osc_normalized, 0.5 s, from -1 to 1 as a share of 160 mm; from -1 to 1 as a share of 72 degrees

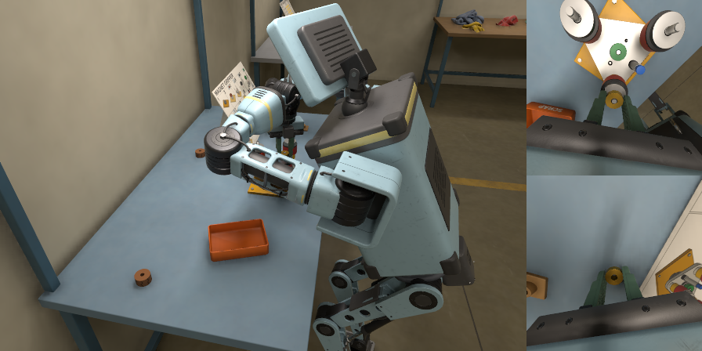R 560 -463 15, -1 0 -100, 72 70 -1, 28. L 344 -49 166, 0 0 -100, -81 -58 0, 28. Base. Camera -20 932 774, 34 -76 -56, -91 -41 -1

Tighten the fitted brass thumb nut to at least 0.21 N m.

[0.000, 0.000, 0.000, 0.000, 0.000, 0.000, 0.68, -0.003, 0.003, -0.001, 0.000, 0.001, -0.204, 0.21, 0.000, 0.000, 0.000]
